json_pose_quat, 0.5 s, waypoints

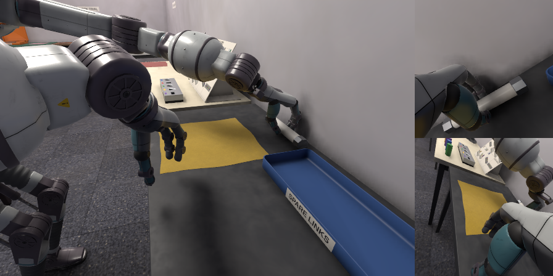R 606 -349 873, 0 1 -100, 56 83 1, 74, tips 22 11 153, 30 105 155, 6 105 155. L 1019 -162 825, 18 0 -98, -98 -4 -18, 27, tips 21 -44 152, 30 -90 154, 6 -92 154. Base. Camera 622 -754 1157, 19 85 -48, 98 -22 -1
{"right": {"position": [0.606, -0.349, 0.873], "rotation": [0.001, -0.291, -0.957, -0.003], "gripper": 0.074, "thumb": [0.022, 0.011, 0.153], "index": [0.030, 0.105, 0.155], "middle": [0.006, 0.105, 0.155]}, "left": {"position": [1.019, -0.162, 0.825], "rotation": [0.066, -0.718, 0.690, -0.065], "gripper": 0.027, "thumb": [0.021, -0.044, 0.152], "index": [0.030, -0.090, 0.154], "middle": [0.006, -0.092, 0.154]}, "base": [0.000, 0.000, 0.000]}

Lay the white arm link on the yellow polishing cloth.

{"right": {"position": [0.606, -0.349, 0.874], "rotation": [0.001, -0.296, -0.955, -0.003], "thumb": [0.022, 0.010, 0.153], "index": [0.030, 0.106, 0.155], "middle": [0.006, 0.107, 0.154]}, "left": {"position": [1.010, -0.161, 0.846], "gripper": 0.012, "thumb": [0.024, -0.058, 0.147], "index": [0.030, -0.078, 0.152], "middle": [0.006, -0.089, 0.153]}}
